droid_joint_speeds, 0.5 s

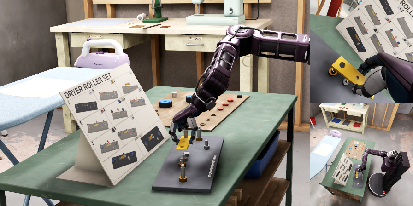R joints 100 5 -110 98 59 -70 96, 502 108 76, -1 0 -100, 99 12 -1, 27, tips 12 20 104, 19 59 105, 5 59 105, -9 36 47, -18 35 43. Torso joints 536. Base. Camera 116 1524 609, 31 -91 -27, -95 -30 -5

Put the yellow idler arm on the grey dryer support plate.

[-0.06, -0.04, -0.02, -0.04, -0.05, 0.00, 0.04, 0.85, 0.000, 0.000, 0.000, 0.000, 0.000, 0.000, 0.000, -0.002, -0.002, 0.000, 0.000, 0.000, 0.000, 0.000, 0.000, 0.000, 0.000, 0.000, 0.000]
